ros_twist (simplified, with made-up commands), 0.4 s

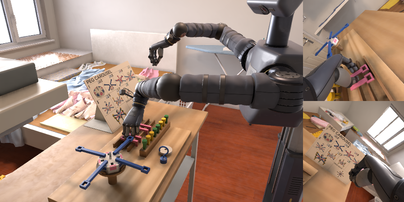R 546 -306 1147, 14 -2 -99, 98 -17 14, 0, tips 14 39 123, 21 49 125, 4 50 125, -12 51 122, -28 53 109. L 589 55 905, 0 0 -100, -25 -97 0, 16, tips 15 -31 125, 24 -62 126, 7 -62 125, -10 -40 66, -21 -39 59. Base. Camera 328 914 1486, 17 -89 -41, -98 -19 0

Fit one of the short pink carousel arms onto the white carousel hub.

right_twist: {linear: {x: 0.000, y: 0.000, z: 0.000}, angular: {x: 0.00, y: 0.00, z: 0.00}}
right_gripper: {position: 0.000}
right_thumb: {thumb_x: 0.000, thumb_y: 0.000, thumb_z: 0.000}
right_index: {index_x: 0.000, index_y: 0.000, index_z: 0.000}
right_middle: {middle_x: 0.000, middle_y: 0.000, middle_z: 0.000}
right_ring: {ring_x: 0.000, ring_y: 0.000, ring_z: 0.000}
right_little: {little_x: 0.000, little_y: 0.000, little_z: 0.000}
left_twist: {linear: {x: 0.001, y: -0.001, z: -0.016}, angular: {x: 0.00, y: 0.00, z: 0.00}}
left_gripper: {position: 0.016}
left_thumb: {thumb_x: 0.000, thumb_y: 0.000, thumb_z: 0.000}
left_index: {index_x: 0.000, index_y: 0.000, index_z: 0.000}
left_middle: {middle_x: 0.000, middle_y: 0.000, middle_z: 0.000}
left_ring: {ring_x: 0.000, ring_y: 0.000, ring_z: 0.000}
left_little: {little_x: 0.000, little_y: 0.000, little_z: 0.000}
cmd_vel: {linear: {x: 0.000, y: 0.000}, angular: {z: 0.000}}
